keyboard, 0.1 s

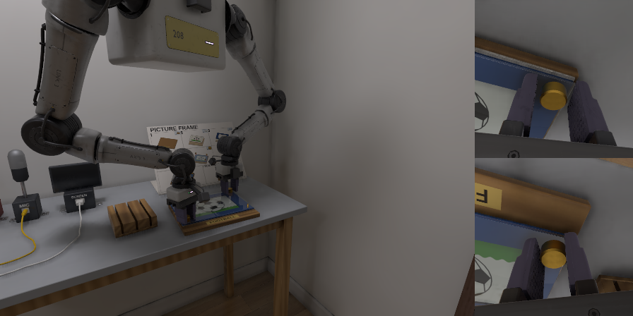R -159 361 695, 0 100 0, -59 0 -81, 24. L -33 360 926, -1 100 0, 81 1 59, 34. Base. Camera 398, 0 25 97, 100 0 0

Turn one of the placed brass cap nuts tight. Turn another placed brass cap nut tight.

R> x23 L> z5
